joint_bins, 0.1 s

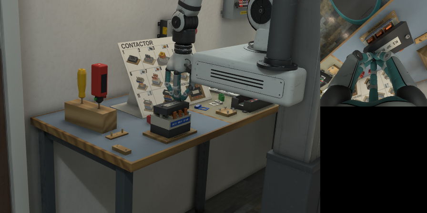R joints 7 25 137 0 17 -7, 404 -42 129, 0 0 -100, 100 0 0, 13, tips 0 -14 146, 13 -4 147, 9 12 147, -8 12 147, -13 -5 147. Torso joints 784. Base. Camera -519 1077 548, 64 -71 -30, -73 -68 4

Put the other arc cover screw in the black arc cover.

129 127 129 128 128 127 24 128 128 128 128 128 128 128 128 128 129 125 128 128 128 128 128 128 128 128
